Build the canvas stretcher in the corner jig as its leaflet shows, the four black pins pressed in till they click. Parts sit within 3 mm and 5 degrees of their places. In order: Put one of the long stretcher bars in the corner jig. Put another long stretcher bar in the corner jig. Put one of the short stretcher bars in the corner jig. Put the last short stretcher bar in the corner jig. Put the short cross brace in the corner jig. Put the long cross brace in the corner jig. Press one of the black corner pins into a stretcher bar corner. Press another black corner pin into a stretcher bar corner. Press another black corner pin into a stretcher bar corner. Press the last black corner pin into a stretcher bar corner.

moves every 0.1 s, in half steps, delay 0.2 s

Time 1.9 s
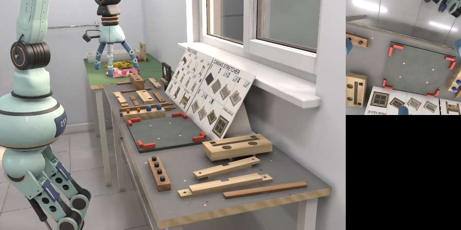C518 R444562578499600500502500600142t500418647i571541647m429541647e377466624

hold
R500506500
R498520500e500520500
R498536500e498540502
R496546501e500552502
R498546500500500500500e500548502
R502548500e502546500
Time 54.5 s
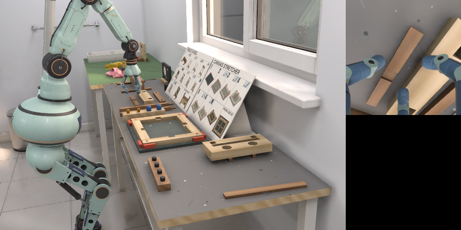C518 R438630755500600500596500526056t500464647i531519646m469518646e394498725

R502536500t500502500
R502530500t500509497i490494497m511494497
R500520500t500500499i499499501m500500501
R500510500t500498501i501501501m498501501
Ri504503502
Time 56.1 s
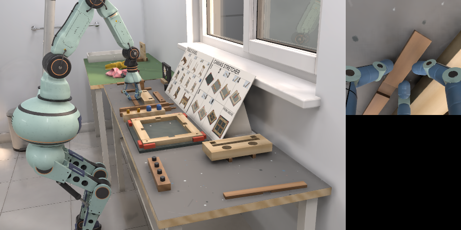C518 R438640755500600500596500527027t500476646i516511645m484511645e400503729

Ri493493496m507492496
hold
R500498500
R500494500
R500486500
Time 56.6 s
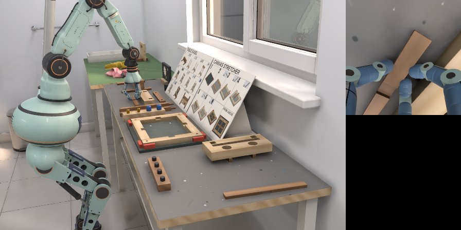C518 R438640755500600500596500527021t500476646i511511643m489511643e400503729

R500476500
R500462500
R500452500
R500454500
R500460500
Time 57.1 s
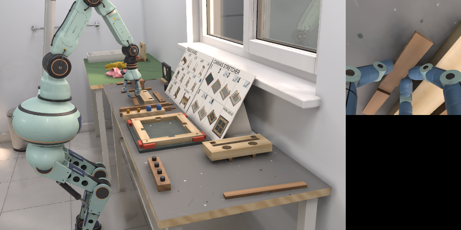C518 R438635755500600500596500527019t500476646i510511642m491510643e397500727

R500476500
Ri497491497m503492497
hold
Ri497493498m504493497
R499498496
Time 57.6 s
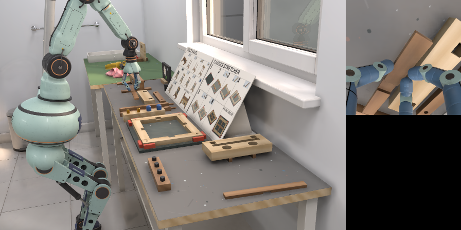C518 R438627755500600500596500527018t500476646i509510642m491510642e392496723

R505484477500494500500
R513470452500486500500
R521470420500476498500i496492496m503492496
R527476395497468496500
R531486382497464496500
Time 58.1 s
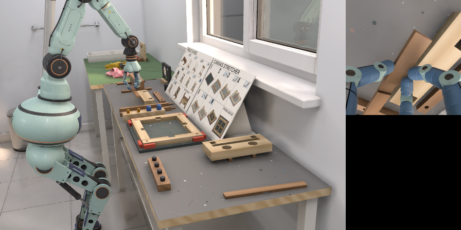C518 R439623750500600500595500531018t500477646i509511643m492511643e389495721

R533496378497462496500
R533500378497462496500
R533500376499460496500
R533500378499458496500
R533500376497456494500
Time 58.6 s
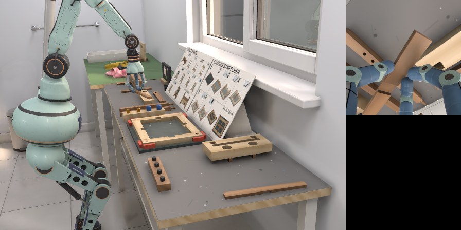C518 R447620719503600501580497560018t500477646i508511643m491511643e387492712

R533500378497458494500
R533500378499458496500
R535500376499456496500
R533500376499456496500
R533500378499458496500
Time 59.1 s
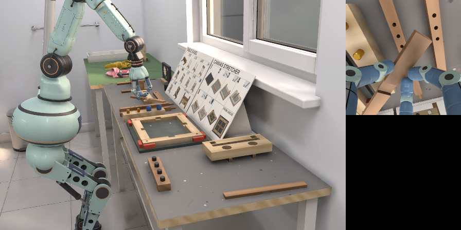C518 R456620686505600504550494586018t500477646i508511642m491511643e393495703

R533500378499458496500
R533500376499458496500
R533500378499460496500
R533500378502462498500
R533502380502462498500
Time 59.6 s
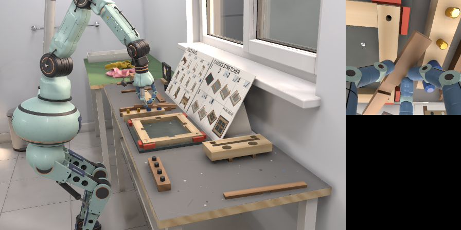C518 R464620653506599508512491599018t500477646i508511642m491511643e404503687

R530516388502466498500
R525530405500472498500
R516544441500480498500
R508548475500488498500
R503532493
